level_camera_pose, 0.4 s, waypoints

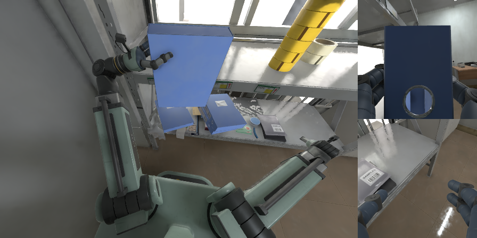R 744 610 284, 68 64 35, 51 -7 -86, 96, tips 0 -57 145, 12 56 147, -12 56 147. L -35 157 404, 95 -31 0, 6 19 -98, 52, tips 0 35 145, 12 -34 146, -12 -33 146. Camera 830, 0 79 62, 100 0 0
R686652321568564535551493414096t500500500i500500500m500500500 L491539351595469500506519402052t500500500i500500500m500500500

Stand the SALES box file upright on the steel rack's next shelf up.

R687653320568564534550493414096 L484518358585453525527498404037t500469489i500527493m500524494
